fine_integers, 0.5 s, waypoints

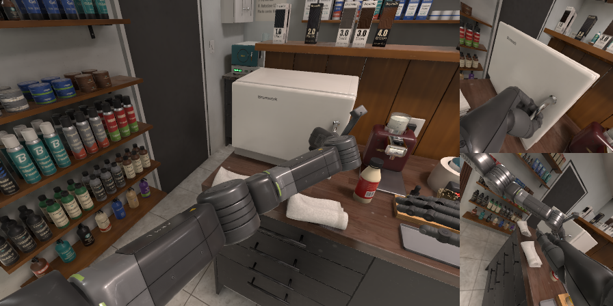R 452 -201 1093, 17 30 -94, 47 81 35, 30, tips 56 104 74, 27 143 97, 4 153 102, -18 144 97, -40 123 85. L 788 9 1115, 81 -38 -44, -43 -90 -2, 0, tips 13 -41 123, 20 -48 124, 4 -49 124, -12 -55 120, -27 -50 110. Base. Head 26 31. Camera 79 37 1457, 76 37 -53, 44 -90 -1
45234,-20119,109323,7757,29067,5179,2974,5584,10366,7400,2704,14332,9701,429,15347,10182,-1762,14446,9712,-4018,12293,8503,78845,933,111480,24320,-5720,15205,0,1322,-4128,12294,2013,-4844,12366,392,-4905,12369,-1218,-5540,12028,-2734,-4992,10957,0,0,0,4519,5484

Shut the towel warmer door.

45210,-20108,109328,7760,29069,5173,2975,5588,10364,7399,2686,14327,9658,430,15355,10174,-1762,14432,9726,-3984,12257,8563,79752,946,111469,24399,-5490,15299,0,1692,-5435,11841,2041,-4275,12170,431,-4787,12328,-1217,-5433,12048,-2733,-4895,10957,13,5,0,4513,5486
